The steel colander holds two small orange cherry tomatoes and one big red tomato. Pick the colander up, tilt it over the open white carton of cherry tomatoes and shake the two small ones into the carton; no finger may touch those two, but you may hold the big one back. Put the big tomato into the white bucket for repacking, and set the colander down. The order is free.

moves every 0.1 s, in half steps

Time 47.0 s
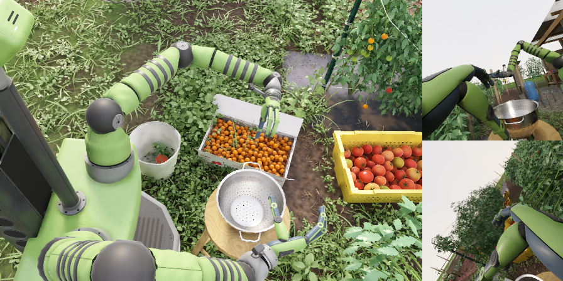C555 R566720350526500597597500474118t515472641i523610644m506610644e468652286 L557755434475552418486582556104t515518644i523399643m506399644e480734512

hold
Lt500501499
hold
hold
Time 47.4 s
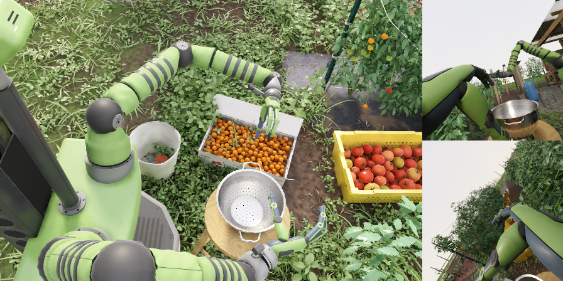C555 R566720350526500597597500474118t515472641i523610644m506610644e468652286 L557755434475552418486582556105t515519643i523399643m506399644e479734512

hold
hold
hold
hold
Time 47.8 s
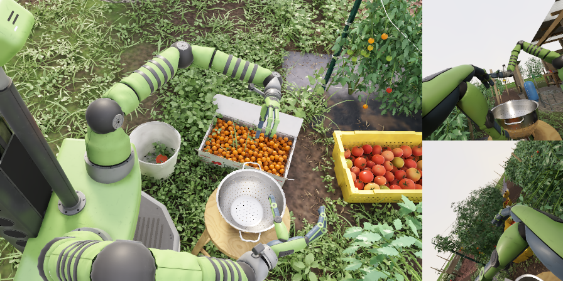C555 R566720350526500597597500474118t515472641i523610644m506610644e468652286 L557755434475552418486582556105t515519643i523399643m506399644e479734512

hold
hold
hold
hold
